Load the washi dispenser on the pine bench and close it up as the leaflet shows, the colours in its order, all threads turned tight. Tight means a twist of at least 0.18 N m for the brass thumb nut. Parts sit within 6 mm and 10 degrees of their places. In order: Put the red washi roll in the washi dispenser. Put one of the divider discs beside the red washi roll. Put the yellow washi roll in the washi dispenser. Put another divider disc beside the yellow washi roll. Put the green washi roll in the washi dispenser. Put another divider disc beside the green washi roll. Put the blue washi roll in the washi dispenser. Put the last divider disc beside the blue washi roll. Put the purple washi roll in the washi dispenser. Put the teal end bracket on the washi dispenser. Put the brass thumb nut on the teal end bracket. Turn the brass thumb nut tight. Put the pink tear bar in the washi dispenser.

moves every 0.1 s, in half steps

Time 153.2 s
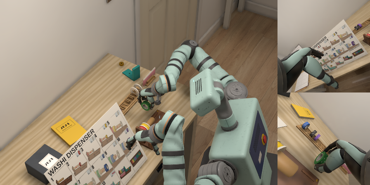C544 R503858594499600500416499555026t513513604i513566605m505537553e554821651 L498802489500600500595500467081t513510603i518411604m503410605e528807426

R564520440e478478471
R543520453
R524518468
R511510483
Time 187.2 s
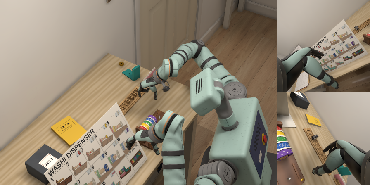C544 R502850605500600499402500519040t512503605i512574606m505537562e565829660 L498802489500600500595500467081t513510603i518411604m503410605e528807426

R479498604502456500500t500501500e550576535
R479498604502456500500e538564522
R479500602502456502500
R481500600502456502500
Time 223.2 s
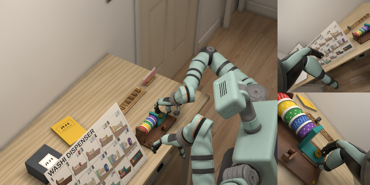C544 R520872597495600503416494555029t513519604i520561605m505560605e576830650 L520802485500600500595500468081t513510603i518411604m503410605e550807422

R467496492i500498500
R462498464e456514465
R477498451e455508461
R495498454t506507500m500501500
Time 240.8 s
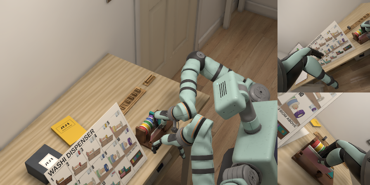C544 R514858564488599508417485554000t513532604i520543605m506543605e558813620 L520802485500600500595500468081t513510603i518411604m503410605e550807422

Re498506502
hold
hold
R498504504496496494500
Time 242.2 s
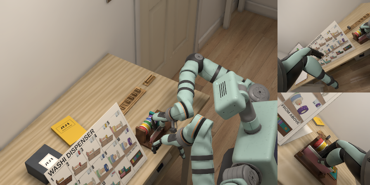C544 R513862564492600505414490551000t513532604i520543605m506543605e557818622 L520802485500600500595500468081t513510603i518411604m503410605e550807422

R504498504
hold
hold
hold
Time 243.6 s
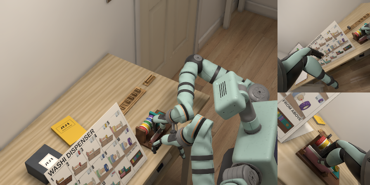C544 R513866565492600505414490551000t512531604i520544606m505543606e557820623 L520802485500600500595500468081t513510603i518411604m503410605e550807422

R506492498t500499500i500501500m500502500
R504482500t500498499i500502499m500502499
R504466500t500497500i500503500m500502500e502494500
R504444504t500492500i500510500m500510500
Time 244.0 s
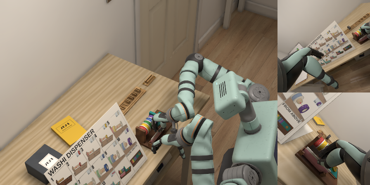C544 R513862564491600505414490551005t512529604i520546605m506546605e558818622 L520802485500600500595500468081t513510603i518411604m503410605e550807422

R507428512i500510500m500510500
R512424531t500496500
R515428553i500503500
R516440565e537490550
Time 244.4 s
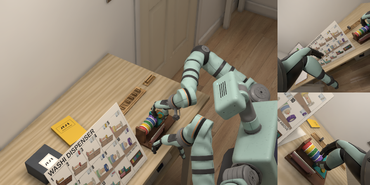C544 R515846571491600504414490551020t512523604i520556605m506555605e565809628 L520802484500600500595500468081t513510603i518411604m503410605e550807422

R516452563e535500550
R513464547e528498534
R510474531e515504521
R507486516e507502508
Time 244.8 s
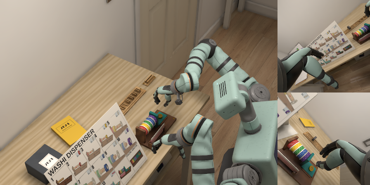C544 R518838582491600504414490551021t512522604i520556605m506555605e571808636 L520802485500600500595500468081t513510603i518411604m503410605e550807422

hold
hold
hold
hold
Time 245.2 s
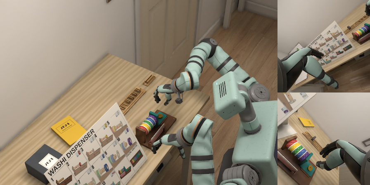C544 R518838582492600505414490551021t512522604i520556605m506555605e572808636 L520802485500600500595500468081t513510603i518411604m503410605e550807422

hold
hold
hold
hold
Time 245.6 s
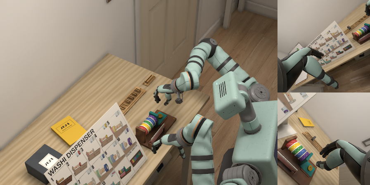C544 R518838582492600505414490551021t512522604i520556605m506555605e572808636 L520802485500600500595500468081t513510603i518411604m503410605e550807422

hold
hold
hold
hold
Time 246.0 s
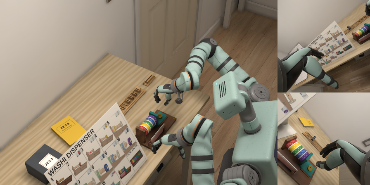C544 R518838582492600505414490551021t512522604i520556605m506555605e572808636 L520802485500600500595500468081t513510603i518411604m503410605e550807422

done
